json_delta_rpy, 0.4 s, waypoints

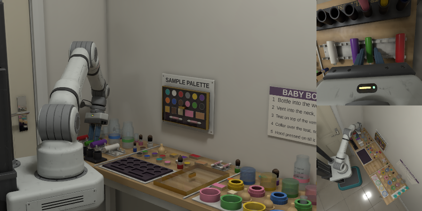R 372 511 27, -28 -24 -93, -29 95 -15, 28. Base. Camera -371 -1378 613, 48 85 -21, 87 -50 0

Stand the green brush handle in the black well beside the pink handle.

{"arm": {"position": {"x": 0.1, "y": 0.0, "z": 0.2}, "grip": 0.00}}
